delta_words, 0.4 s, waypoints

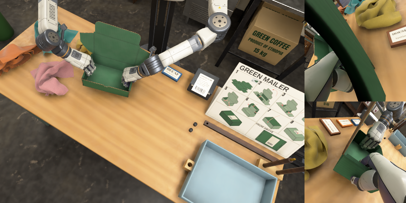R -265 814 560, 1 100 5, 99 0 -14, 3, tips 15 44 123, 20 62 126, 4 62 125, -12 63 122, -27 65 109. L -45 863 528, 0 100 4, 99 0 -16, 4, tips 14 -39 123, 19 -57 125, 5 -58 125, -12 -58 121, -27 -56 109. Base. Camera 884, 6 90 43, 100 -7 0

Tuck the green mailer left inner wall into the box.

R right 2 down 38 tipaway 0 close 3t504528485i500479492m500490496r500495498l500500500 L right 2 tipright 1 close 4t505472486i501516494m500510496r500502499l500501500 B500500500
